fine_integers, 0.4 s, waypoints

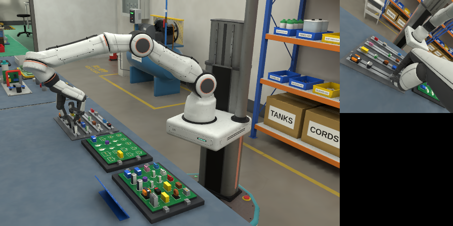R 565 -312 53, 4 -2 -100, -93 36 -5, 0, tips 21 51 176, 23 79 178, 9 62 94, -14 58 84, -30 57 75. Base. Camera 1356 882 605, -72 -60 -35, -64 76 3
56529,-31231,5317,-17631,25733,-659,0,2121,5099,17582,2292,7882,17751,921,6205,9386,-1356,5773,8350,-3005,5736,7544,0,0,0

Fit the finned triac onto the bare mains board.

57397,-27585,8800,-21528,22489,-530,0,2411,7187,16879,2580,5966,16985,922,6257,8989,-1436,5936,7993,-3018,5882,7249,-4,-20,0
